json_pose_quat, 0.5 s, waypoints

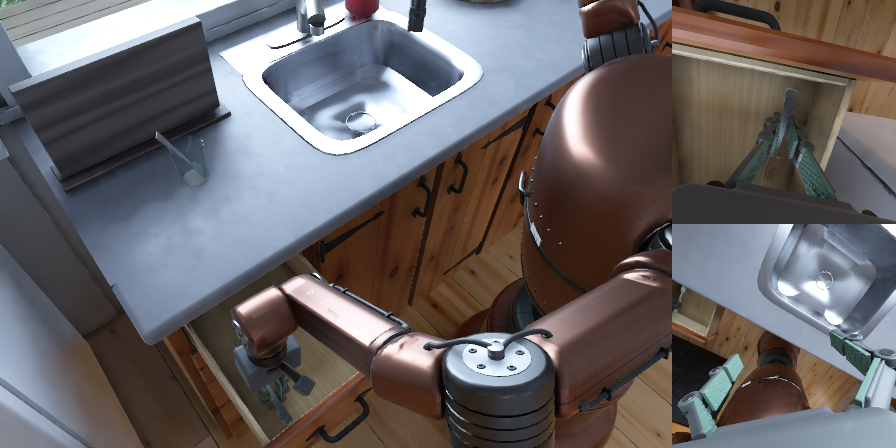R 479 -199 1222, 0 0 -100, 0 -100 0, 138. L 671 345 760, 2 5 -100, 76 64 5, 13. Camera 520 662 1693, 7 -61 -79, -99 -11 0
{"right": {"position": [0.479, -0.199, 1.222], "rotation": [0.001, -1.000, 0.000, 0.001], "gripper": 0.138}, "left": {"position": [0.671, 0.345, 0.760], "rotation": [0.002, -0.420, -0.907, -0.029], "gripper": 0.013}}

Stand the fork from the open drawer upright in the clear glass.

{"right": {"position": [0.479, -0.199, 1.221], "rotation": [0.001, -1.000, 0.000, 0.000]}, "left": {"position": [0.664, 0.324, 0.952], "rotation": [0.040, -0.646, -0.739, -0.188], "gripper": 0.000}}
